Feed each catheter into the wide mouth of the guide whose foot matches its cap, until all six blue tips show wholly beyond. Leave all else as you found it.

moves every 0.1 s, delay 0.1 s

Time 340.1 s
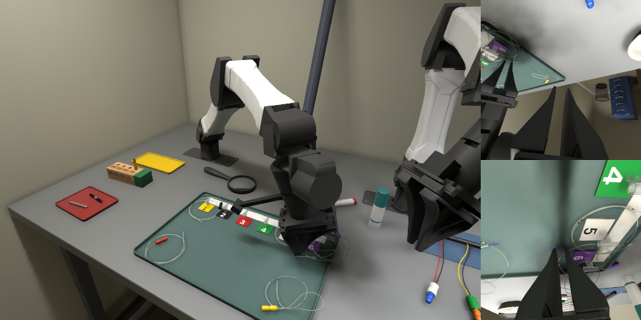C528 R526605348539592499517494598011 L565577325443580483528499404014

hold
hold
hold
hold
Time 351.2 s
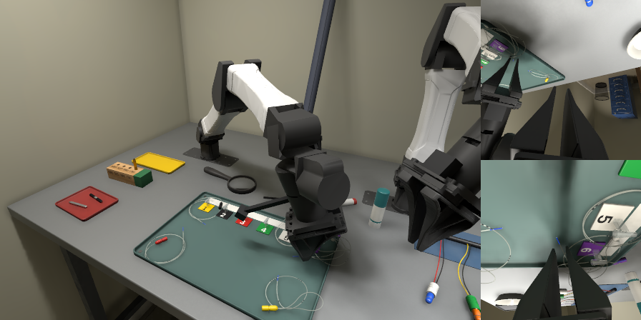C528 R529605345540592499513496599014 L565576325443580482528499404014

R503514501
hold
hold
hold
hold
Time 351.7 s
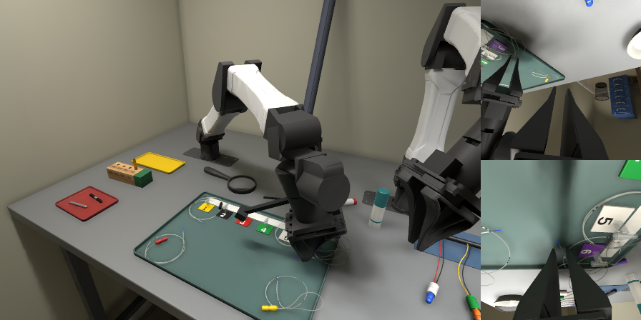C528 R529606345540592499513496599014 L565576325443580482528499404014

hold
R504513501501499500497
hold
R504513500501499500497
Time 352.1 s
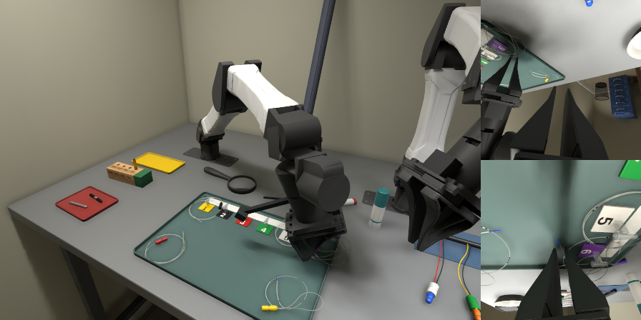C528 R529606345540592499513496599011 L565576325443580482528499404014

hold
R504513500501499500497
hold
hold
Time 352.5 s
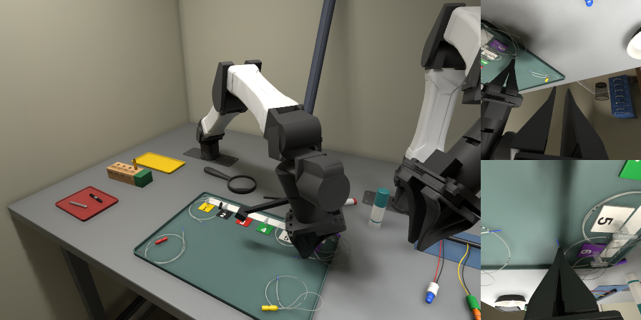C528 R529606345540592499513496599000 L565576325443580482528499404014

hold
R500505503503503503500
R497499506505508505500
R495497507506515507500
R494494507507522508500
R494489505505528507500
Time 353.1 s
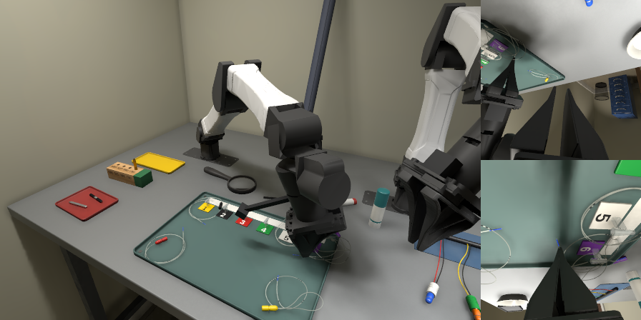C528 R529604345539592498516495599000 L565576325443580482528499404014

R495480501502533505500
R494480500501539505500
R493481500501546506500
R488481499500554506500
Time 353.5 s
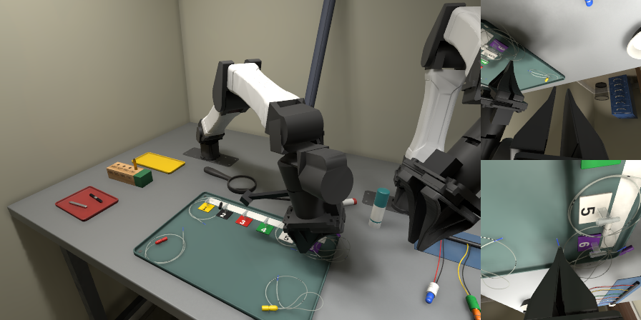C528 R527603346534594494540491591000 L565576325443580482528499404014

R484482498500562505500
R482483498498567504500
R481484497496570503500
R482484496493572501500
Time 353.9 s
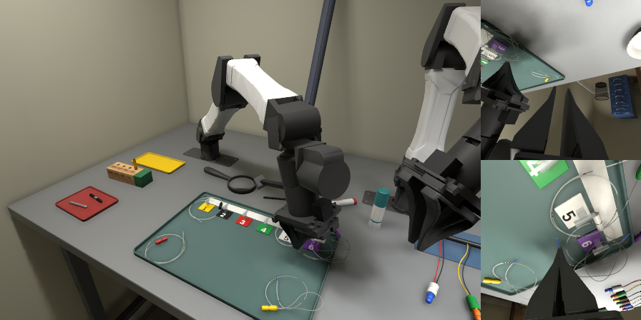C528 R523602349522597486577491563000 L565576325443580482528499404014

R482485495490572500500
R483485493487569499500
R486485492486564498500
R491484490485555497500
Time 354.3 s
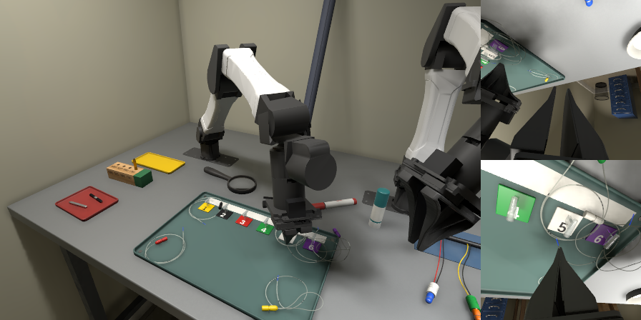C528 R518602352507597478599495509000 L565576325443580482528499404014

R496484489485545496500
R500486491486535496500
R501487494488526497500
hold
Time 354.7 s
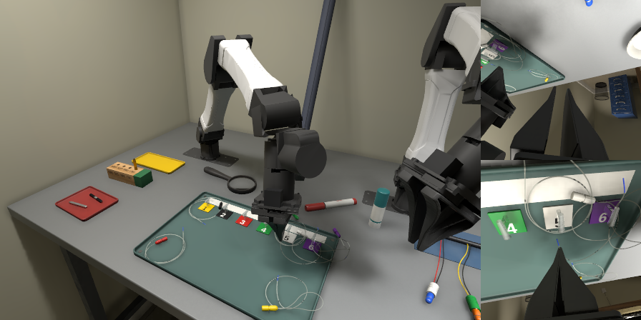C528 R516602353496595470594494467000 L565576325443580482528499404014

hold
R503486493492507499500
hold
R502487495
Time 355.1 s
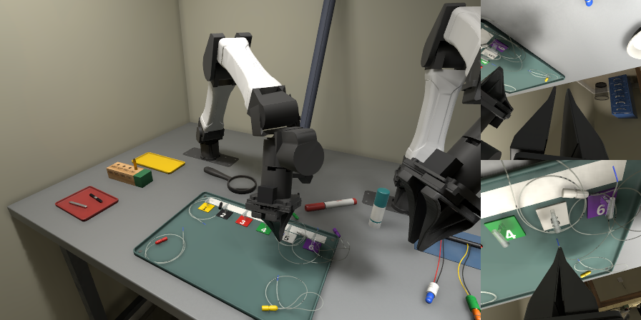C528 R516602353493594468589491455000 L565576325443580482528499404014

R502487496494502499500
R504488501496500499500
R506489505498497499500
R507489507
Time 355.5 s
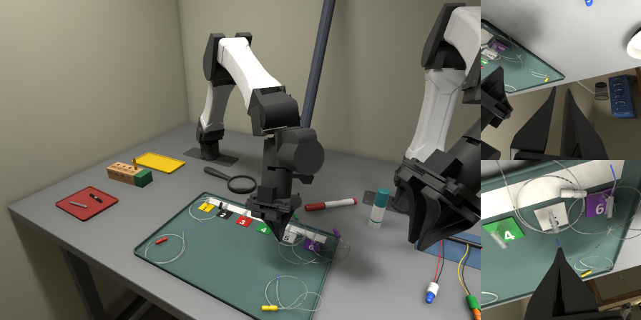C528 R516602353493594467588491454000 L565576325443580482528499404014

R508489508499497499500
hold
R505489505498498499500
hold
